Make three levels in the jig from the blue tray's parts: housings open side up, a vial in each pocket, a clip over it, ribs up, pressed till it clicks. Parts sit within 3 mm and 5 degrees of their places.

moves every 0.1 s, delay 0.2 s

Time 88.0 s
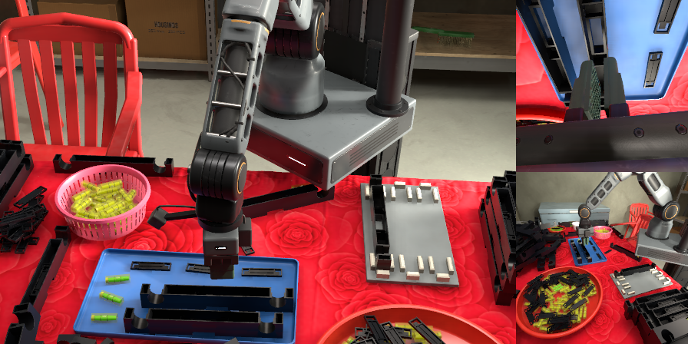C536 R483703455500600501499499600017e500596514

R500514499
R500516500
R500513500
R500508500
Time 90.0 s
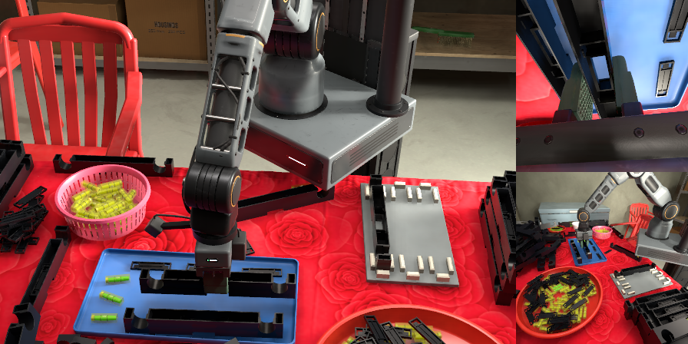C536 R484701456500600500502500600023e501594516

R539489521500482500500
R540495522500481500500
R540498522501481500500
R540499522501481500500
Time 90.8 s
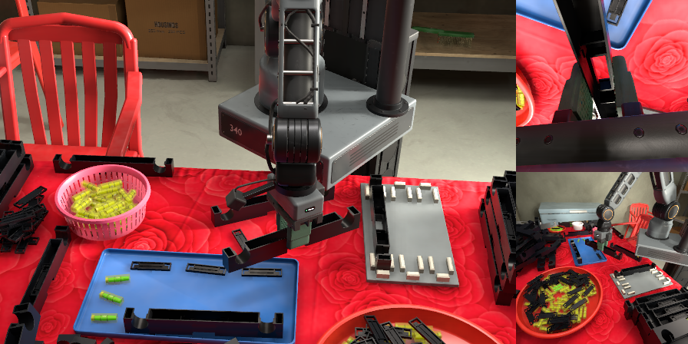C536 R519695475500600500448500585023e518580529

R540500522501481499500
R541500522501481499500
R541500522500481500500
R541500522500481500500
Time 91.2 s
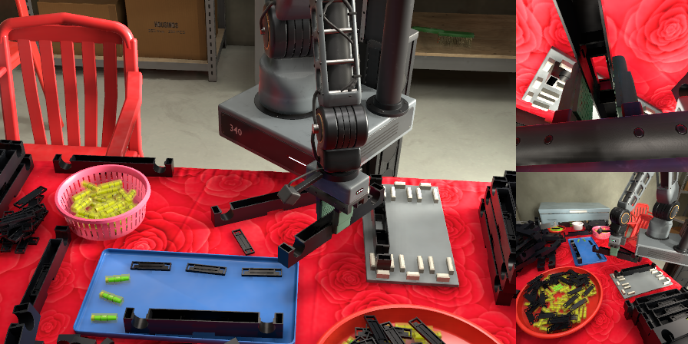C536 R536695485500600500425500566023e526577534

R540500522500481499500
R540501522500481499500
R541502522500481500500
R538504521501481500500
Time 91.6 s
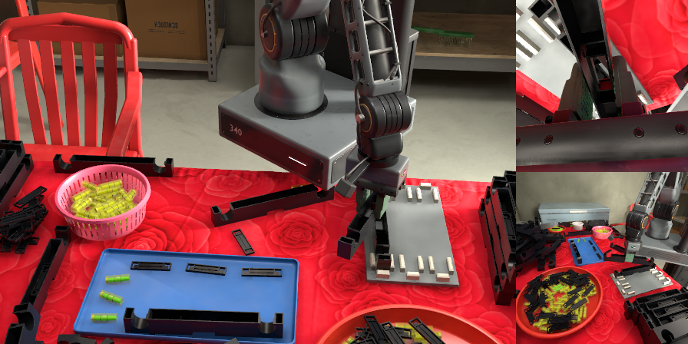C536 R554696495500600499409500542023e534576539

R533507518501481499500
R524509513500484499500
R513509506500488500500
R505507501500492500500
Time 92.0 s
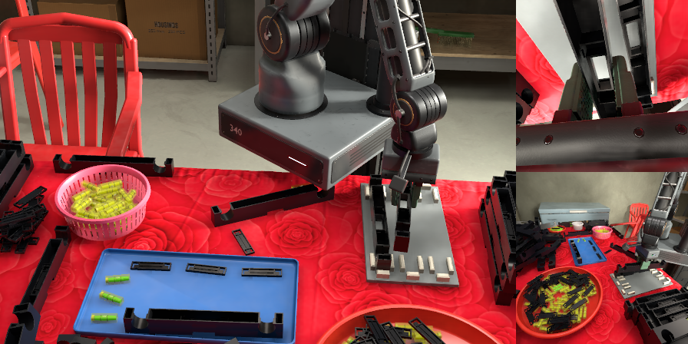C536 R568698503500600500401500515023e541578541

hold
hold
hold
R499509500
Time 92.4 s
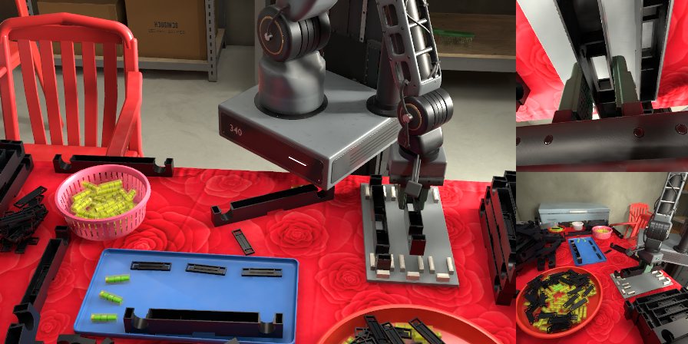C536 R570700503500600500400500508023e543579540

R499517500
R500520499
R500518500
R499515501
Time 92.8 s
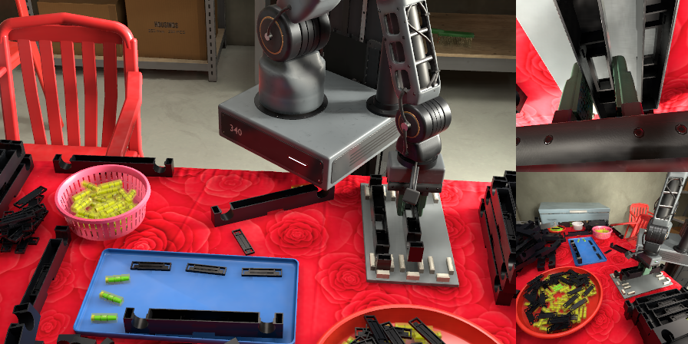C536 R569706503500600500400500508023e545582536

R499512500
R500509500
R500507500
R500504501
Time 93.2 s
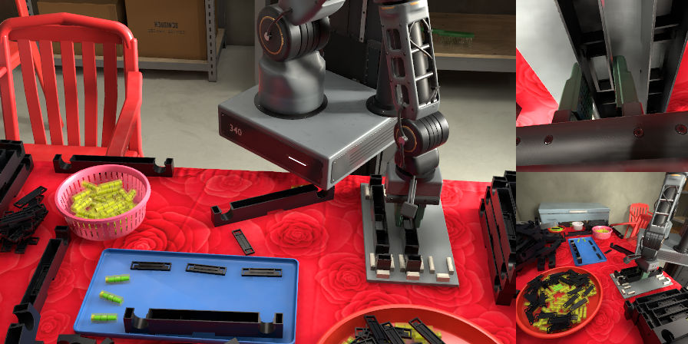C536 R569711503500600500400500508023e547585533

hold
hold
R500502501502500499511
hold
hold
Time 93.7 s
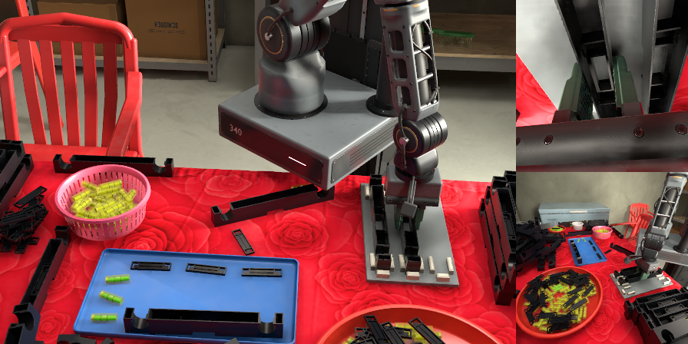C536 R569712503500600498400500508023e548585533

hold
R500500500502500500500
hold
hold
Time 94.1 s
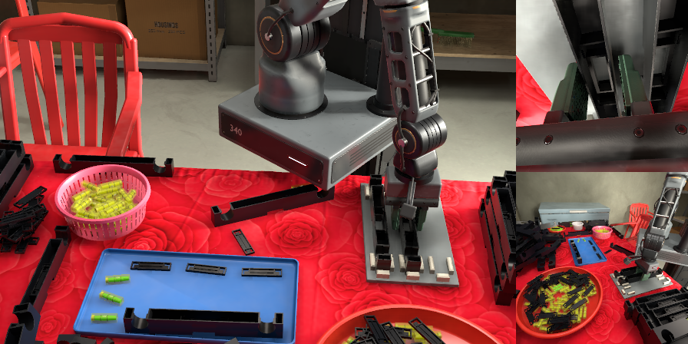C536 R569713503500600499400500508034e548586532

hold
R500493500
R499485500500501500500
R494475497500502500500
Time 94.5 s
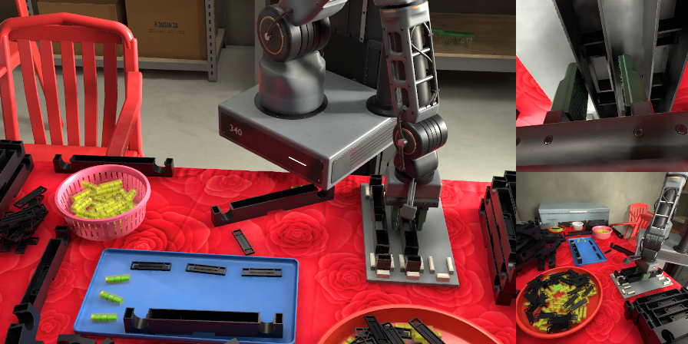C536 R569712503500600500400500508034e547585533

R487470492500504500500
R475476484500510500500
R465485477500516500500
R460492473500519500500
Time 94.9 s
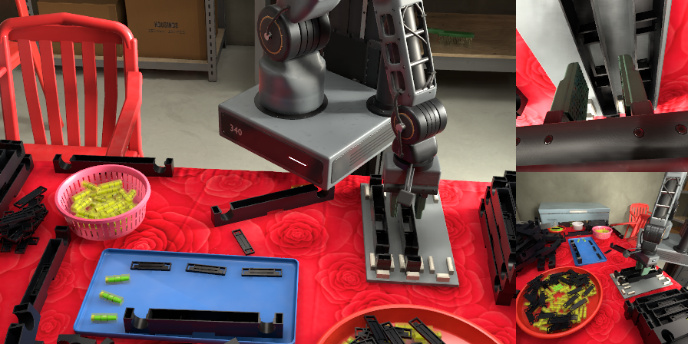C536 R565701500501600500401501513034e539579538

R459496473500519501500
R459499473500519501500
R460500473500519500500
R459501473500519500500
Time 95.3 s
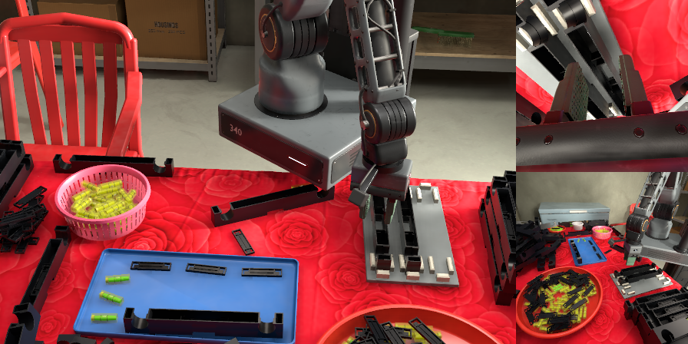C536 R548698489500600500409500540034e530578534

R459500473500519501500
R459500473500519501500
R459501473499519501500
R459501473500519500500
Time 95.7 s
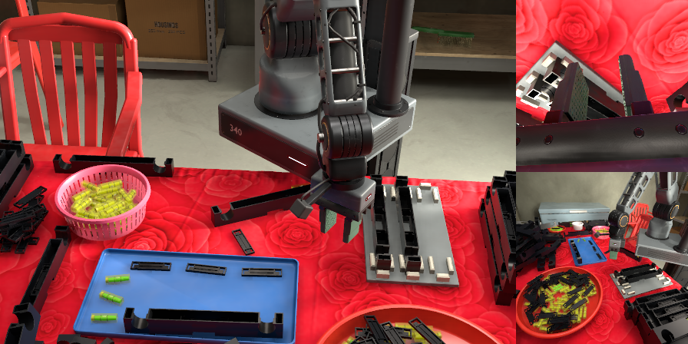C536 R530698477501600500424500565034e522581528

R459500472500519500500
R459500473500519501500
R460500474500519501500
R460500474499519500500
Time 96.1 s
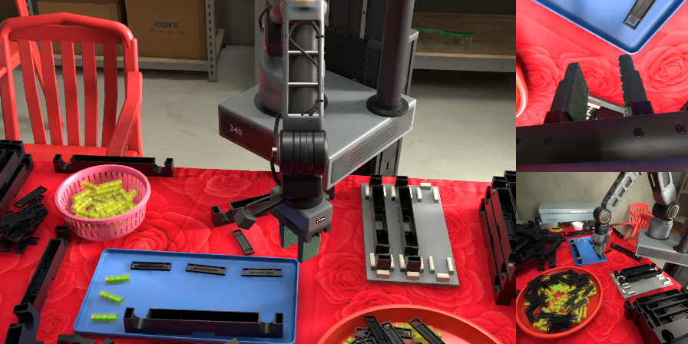C536 R512698465501600500446500584034e514586521

R460501473499519500500
R460501473500519501500
R461502474500518501500
R464503477499518500500
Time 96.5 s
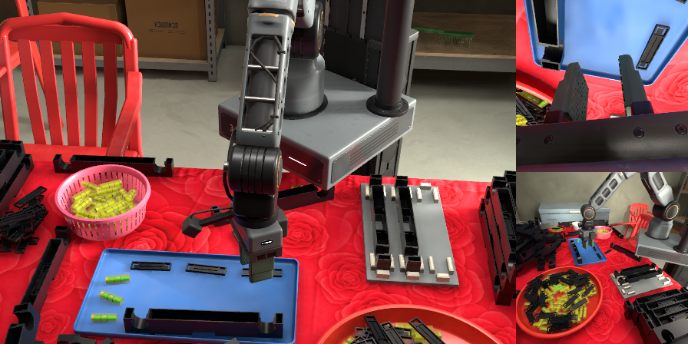C536 R494698453501600500473500596034e505594515

R470504480499518500500
R480504486500515500500
R489505493500510500500
R496503497
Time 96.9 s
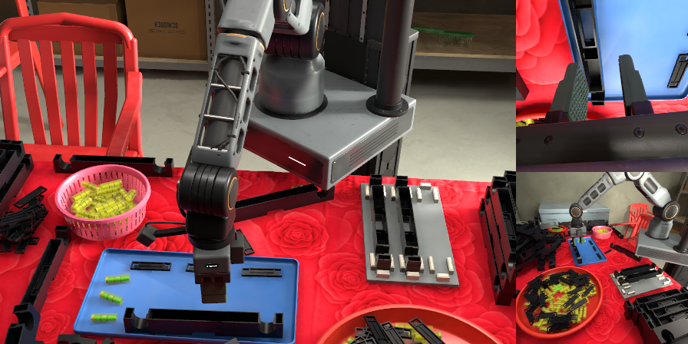C536 R480699443500600500501500600034e499602510

R499501499
hold
hold
R499511499
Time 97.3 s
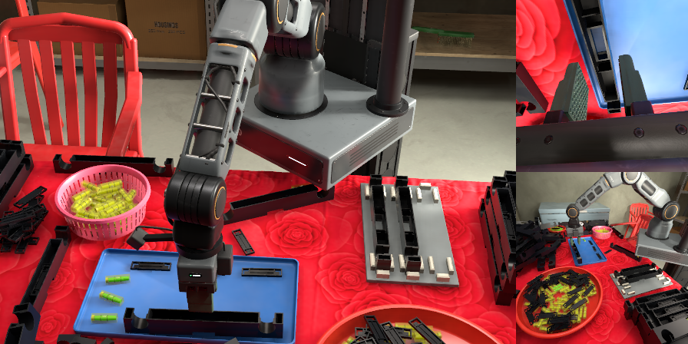C536 R478701442500600500507500600034e498604510

R499523498500499500500
R499527498
R499524499500499501500
R499517500
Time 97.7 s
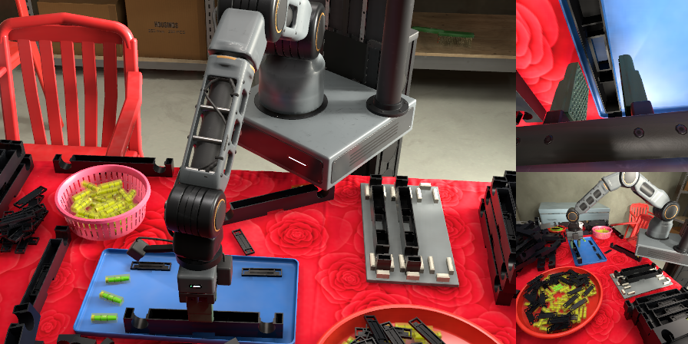C536 R478709441500600500506500600034e497609507

R500510499499499500500
R500504500
hold
R500500500
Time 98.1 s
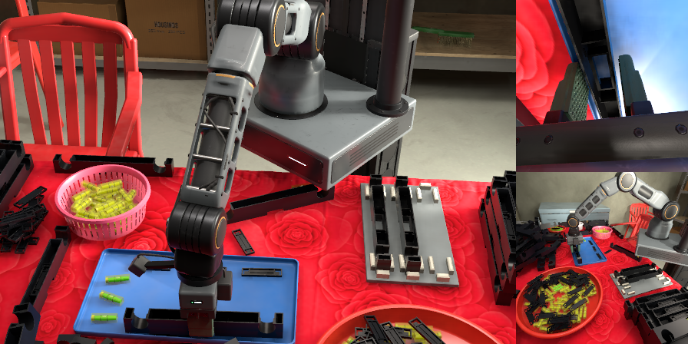C536 R477714441500600500504500600034e497612506

hold
R500500500500500500466
hold
hold
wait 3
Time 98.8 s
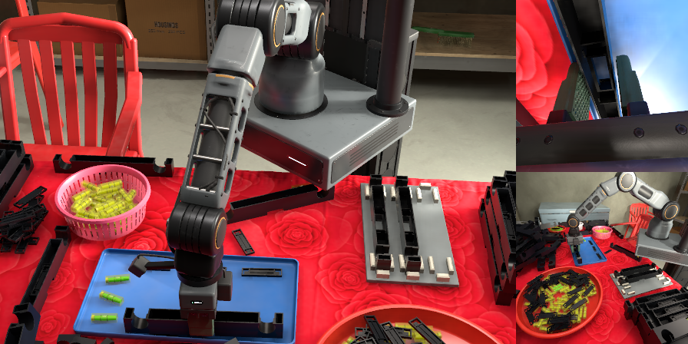C536 R477714441500600500504500600024e497612506

R500498500
R500492500
R501484500
R505471503500499500500
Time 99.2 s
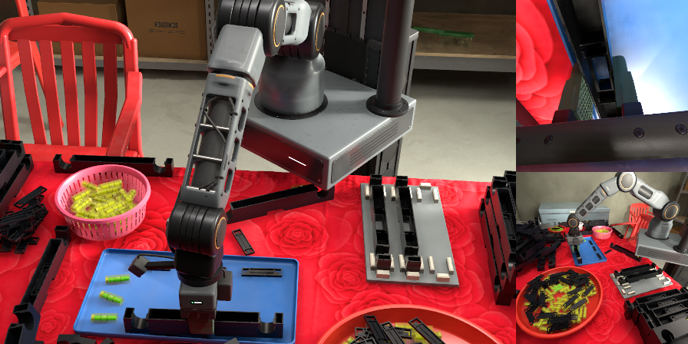C536 R477713441500600500504500600023e497611506

R511461507501497500500
R525467514501491500500
R539479522500485500500
R545489526500482500500
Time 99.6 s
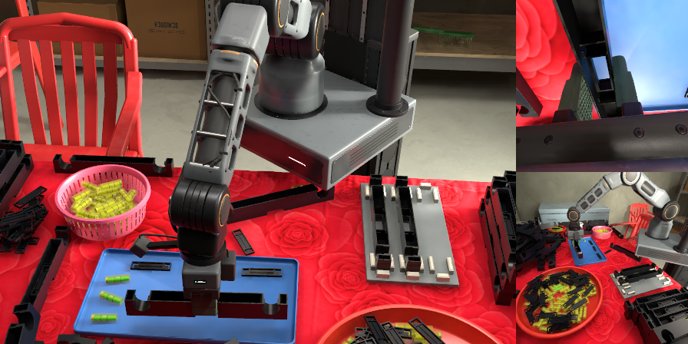C536 R481700443500600500500500600023e501600512

R547495527501481500500
R548499527501481500500
R548499527500481499500
R547500528500481499500
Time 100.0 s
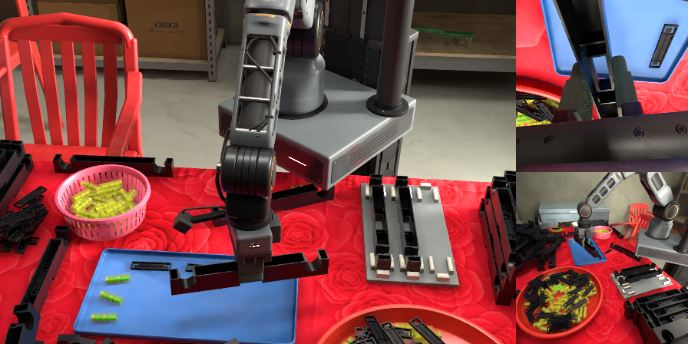C536 R501696455499600500473500596023e511589519

R547500527501481500500
R548500527501481500500
R548500528500482499500
R548500527500482499500
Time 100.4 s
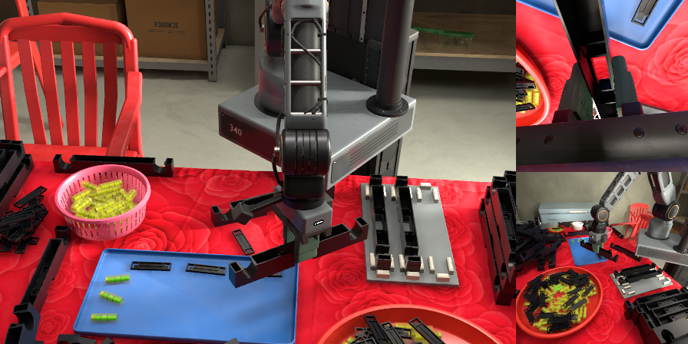C536 R522695467499600500446500584023e521583526

R548500527500481500500
R548501527501481500500
R548500527501481499500
R548500527500481499500
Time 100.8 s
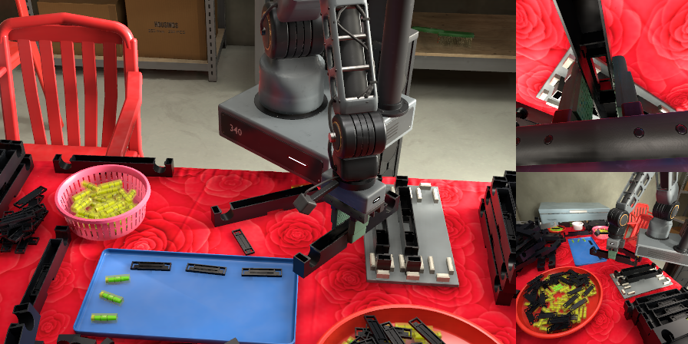C536 R543695479499600499425500566023e530579532

R548501527500481500500
R548502528500481500500
R547503527501481499500
R542505524501482499500
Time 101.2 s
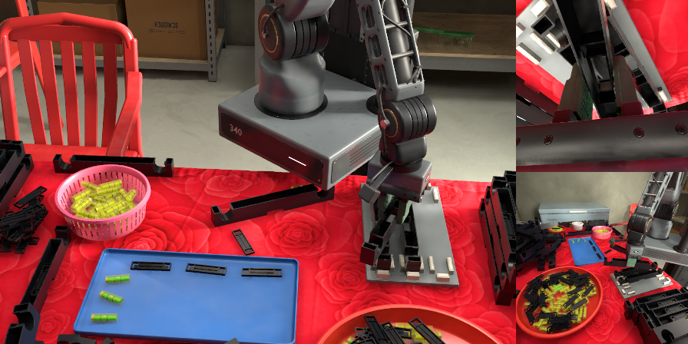C536 R564696491499600499409500541023e540579538

R535508520500482500500
R523510512500485500500
R511510505500490499500
R503507501
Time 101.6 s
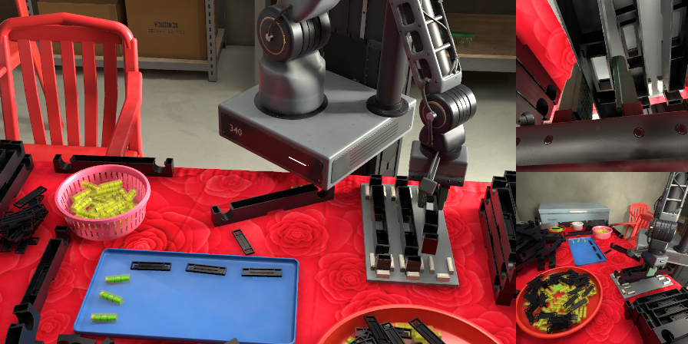C536 R581698501499600500401499515023e548581540

hold
R500500499500500500500
hold
R500501500
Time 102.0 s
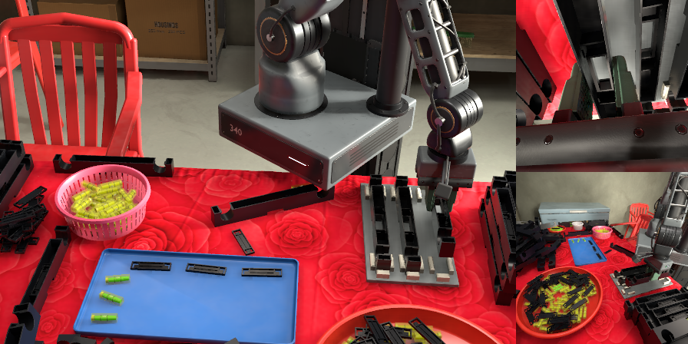C536 R582701502500600500400500509023e549582539

R500508500
R500515500
R500519500
R500518500
